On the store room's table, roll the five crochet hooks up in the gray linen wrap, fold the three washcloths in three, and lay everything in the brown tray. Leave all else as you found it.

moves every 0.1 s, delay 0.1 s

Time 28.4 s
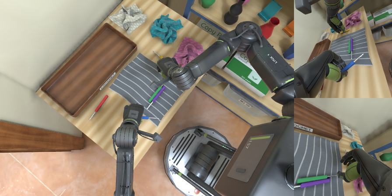C576 R519711335500600500467500594029t515525625i521569625m504569625r487570622l473571609e593663353 L492712287500600500486500401008t515465624i521441625m504443625r487445622l472445609e487681190

R505498516500518500500e494486499 L500497504500485501500
R505499515500518500500e495487499 L501498504500485500500
R506499515500519500500e494488498 L501498504501484500500
R506500515500519500500e494488498 L501499504501485500500
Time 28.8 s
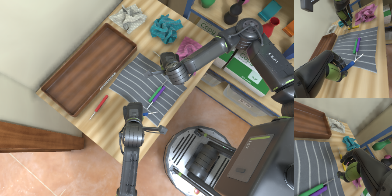C576 R521711343500600500497500600029t515525625i521569625m504569625r487570622l473571609e590657353 L492711289500600500511500401008t515465624i521441625m504443625r487445622l472445609e487682191

R505501515500518500500e493490497 L500499504500485501500
R505503514500517499500e493490497 L501500504499485501500
R505504513501517500500e492490496 L501499504500486500500e500500509
R506506512501517500500e492494497 L501500504500486500500
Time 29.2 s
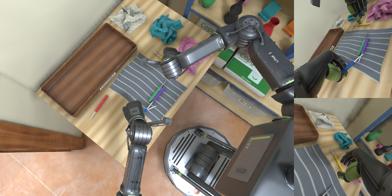C576 R523712349500600500523500597029t515525625i521569625m504569625r487570622l473571609e588652352 L492712291500600500533500405008t515465624i521441625m504443625r487445622l472445609e487683195

R505504511500516500500e492493496 L500498504500487501500t498490497e500501506
R504506510500515500500e491494495 L502500503500488500500
R503506509500515500500e491493495 L502499503500488500500e500500505
R504507508500514500500e492494495 L501500503500488501500e502504511
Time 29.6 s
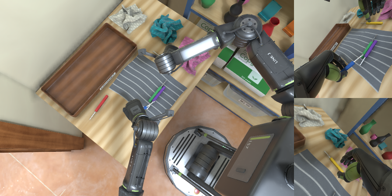C576 R524715354500600500543500590029t515525625i521569625m504569625r487570622l473571609e586650351 L492712293500600500548500412008t514466624i521442625m504443625r487445622l472445609e487683197

R504507507500513500500e492496495 L501501503500489501500
R503505507500511500500e494499496 L502500503500491500500
R503505506500510500500 L501500502500492500500
R503506504500509500500 L501500502500493500500
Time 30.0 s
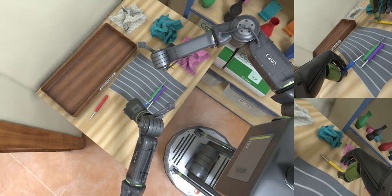C576 R526718357500600500560500580029t515525625i521569625m504569625r487570622l473571609e582649348 L492712294500600500562500421009t514466624i521442625m504443625r487445622l472445609e488684202

R502504503500507500500e496501497 L501500501500494500500
R501501501500504500500 L501499500500496500500
R501499500 L501499499
hold
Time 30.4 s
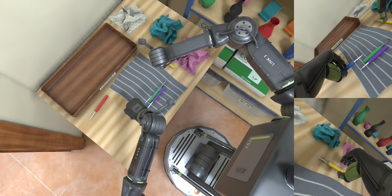C576 R526720358500600500566500575029t515525625i521569625m504569625r487570622l473571609e581649348 L492713295500600500567500426009t514466624i521442625m504443625r487445622l472445609e489685204

hold
R499501500t500502500r500499500l500499500
R497503500t501506499i500498500m500499500r500497500l500498500
R496505501t500502500i500497500m500497500
R496506501t500504499i500498500m500499500l500498500
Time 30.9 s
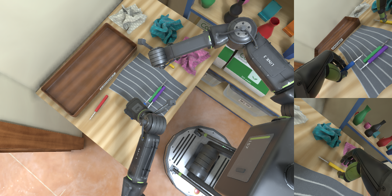C576 R525721359500600500566500576026t515528624i521568625m504569625r487568622l473570609e580650347 L492713295500600500567500425009t514466624i521442625m504443625r487445622l472445609e489685204

R498508500t500499500i500498500m500497500
R499509500t500503500m500499500
R500509500t500498500i500501500m500501500
R500508500t500499500i500499500m500499500
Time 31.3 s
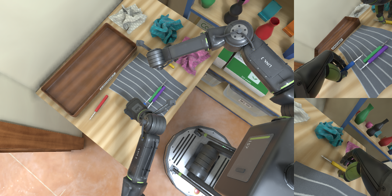C576 R524725359500600500565500576022t515529624i521566625m504566625r487567622l473569609e579652346 L492713295500600500567500425009t514466624i521442625m504443625r487445622l472445609e489685204

R500506499m500499500
R501505499i500499500
hold
hold
